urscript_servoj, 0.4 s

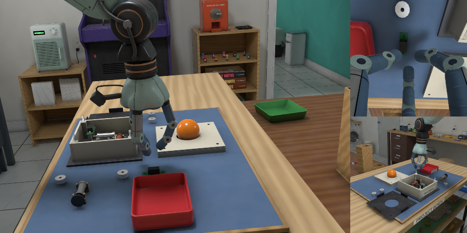R joints 11 37 80 5 53 -80, 563 -105 72, 3 3 -100, 41 91 4, 22, tips 0 -20 146, 16 9 145, -15 9 146. Torso joints 256. Base. Camera 583 -799 388, 4 94 -35, 100 -7 -6
servoj([0.1968, 0.6424, 1.4047, 0.0876, 0.9196, -1.3983])
rq_move(216)
set_thumb([0.000, -0.020, 0.146])
set_index([0.016, 0.009, 0.145])
set_middle([-0.015, 0.009, 0.146])
set_torso([0.256])
set_base([0.000, 0.000, 0.0000])

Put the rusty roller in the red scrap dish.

servoj([0.1800, 0.5096, 1.5431, 0.1947, 0.8796, -0.6163])
rq_move(217)
set_thumb([0.000, -0.019, 0.147])
set_index([0.017, 0.010, 0.146])
set_middle([-0.017, 0.010, 0.146])
set_base([0.000, 0.000, 0.0001])
